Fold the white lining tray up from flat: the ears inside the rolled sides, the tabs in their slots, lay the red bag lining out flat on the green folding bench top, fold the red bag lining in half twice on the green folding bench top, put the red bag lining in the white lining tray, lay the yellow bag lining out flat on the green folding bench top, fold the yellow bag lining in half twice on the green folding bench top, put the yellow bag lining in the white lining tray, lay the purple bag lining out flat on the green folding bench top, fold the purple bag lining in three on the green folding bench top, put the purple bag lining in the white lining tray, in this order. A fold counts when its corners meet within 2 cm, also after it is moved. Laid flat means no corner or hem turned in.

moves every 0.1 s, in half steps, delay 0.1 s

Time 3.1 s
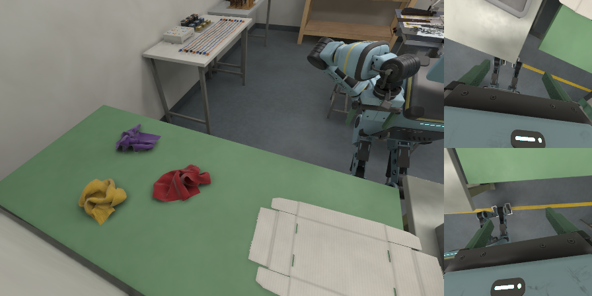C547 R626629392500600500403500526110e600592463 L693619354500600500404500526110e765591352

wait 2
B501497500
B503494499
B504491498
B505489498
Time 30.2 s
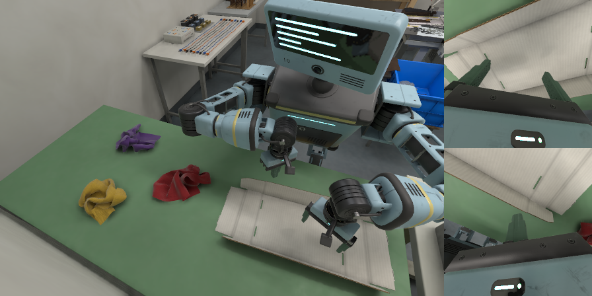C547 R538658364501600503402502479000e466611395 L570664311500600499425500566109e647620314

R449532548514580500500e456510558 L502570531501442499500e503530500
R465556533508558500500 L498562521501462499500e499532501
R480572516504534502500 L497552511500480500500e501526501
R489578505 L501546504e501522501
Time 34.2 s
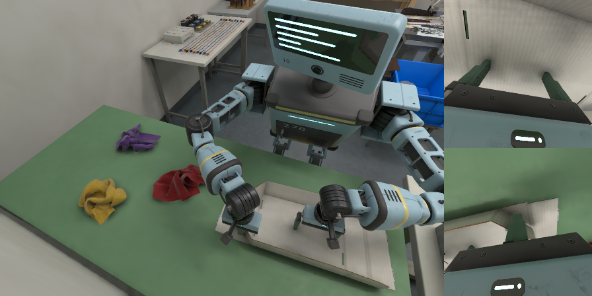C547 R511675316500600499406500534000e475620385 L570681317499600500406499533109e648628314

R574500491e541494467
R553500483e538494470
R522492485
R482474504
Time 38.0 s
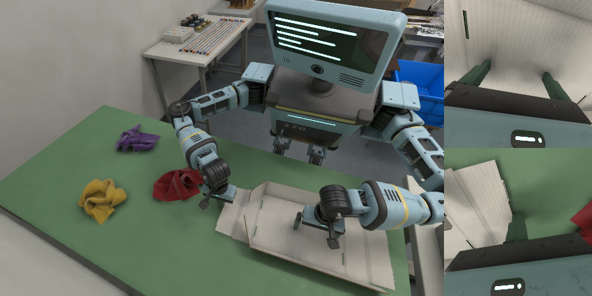C547 R492682344504600498406505534000e454624413 L570681317499600500406499533109e648627314

R511484495492498480500
R513482493492500477500
R514482492491500476500e491500522
R517484492491500473500e491504525
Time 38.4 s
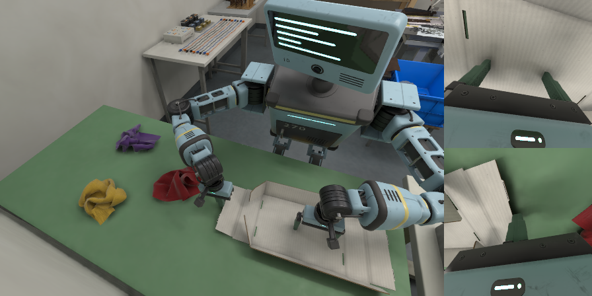C547 R493678344518598493408520533000e452625418 L570681317499600500406499533109e648627314

R519486491490500471500e492508524
R521490491491498473500
R526494489492498477500
R532498487495500486500
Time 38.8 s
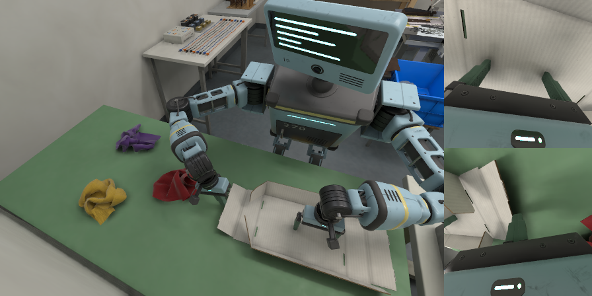C547 R495675343534593488412536531000e451626422 L570681317499600500406499533109e648627314

R536504485497500491500
R536510485
R532510487
R530504488
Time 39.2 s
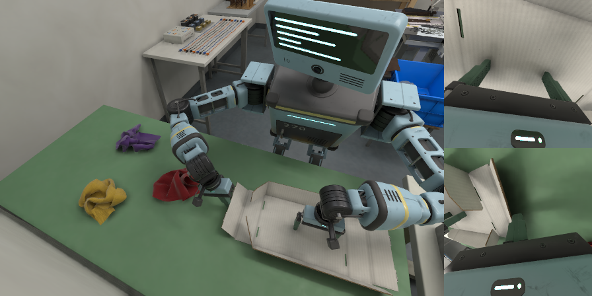C547 R502676341540591486415542530000e452628419 L570681317499600500406499533109e648627314

R527498488500500500500
R526488489501500504500
R526478489501500507500
R527470488503500511500
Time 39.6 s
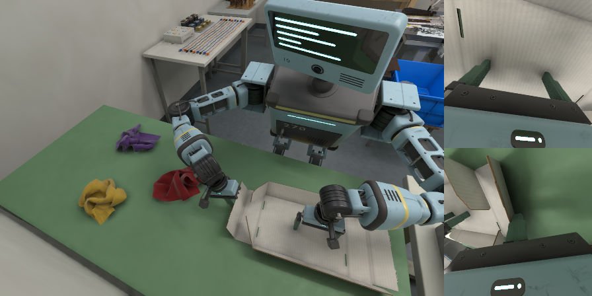C547 R506674339538592486414540531000e453627416 L570681317499600500406499533109e648627314

R530466488507500516517
R532466487509500521500
R532468487509500527533e533456439
R533474485510500531500e540454435
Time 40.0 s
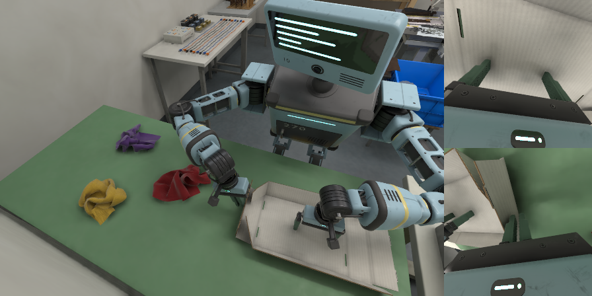C547 R512667337525596491409527532021e458619405 L570681317499600500406499533109e648628314

R532480487512500533512e546460435
R524490488511500526500e541468447
R517498492507500519500
R507502496504500510500
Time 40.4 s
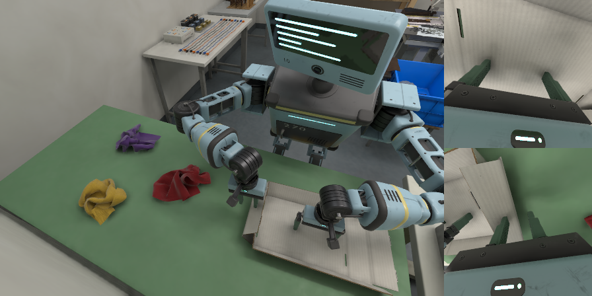C547 R518663335505600498406505533040e466612395 L570681317499600500406499533109e648627314

hold
hold
R506512497501500501503
R514518495501500501505
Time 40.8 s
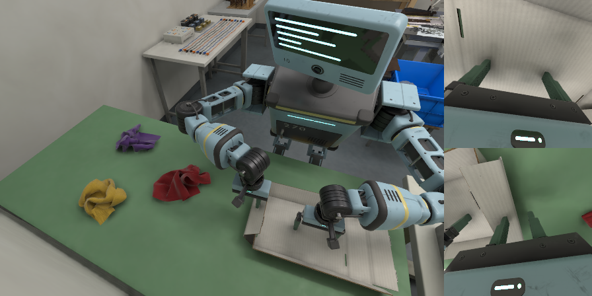C547 R518662335502600499406502534040e467612394 L570681317499600500406499533109e648627314

R521524494503500503500
R523530495503500503495
R521536496503498503500
R518538496504498502494
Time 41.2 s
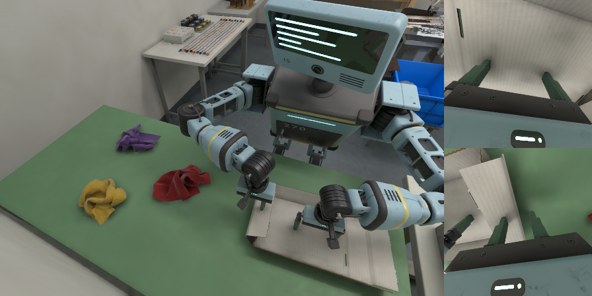C547 R522665334501600498406502534040e470614390 L570681317499600500406499533109e648627314

R518538499508498500500
R518536499514500498495
R524544502524498494500
R524550505533498491497
